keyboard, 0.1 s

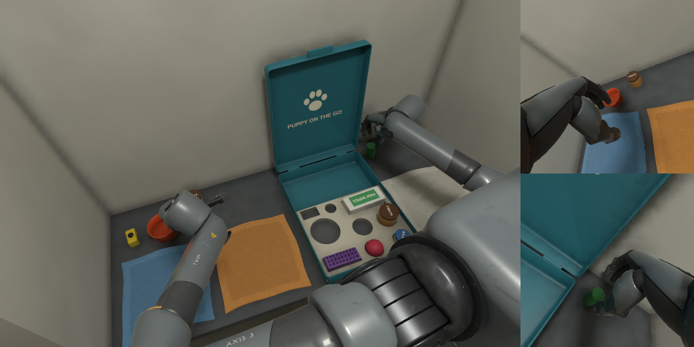R 319 835 840, 0 100 -1, -32 0 95, 53, tips 17 12 124, 27 82 125, 6 82 124, -13 40 67. L -256 732 454, -2 100 0, 68 1 -73, 51, tips 17 -13 123, 27 -81 125, 6 -81 124, -13 -40 66. Base. Camera 930, -7 76 64, 100 9 0

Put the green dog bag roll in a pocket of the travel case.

R> f2
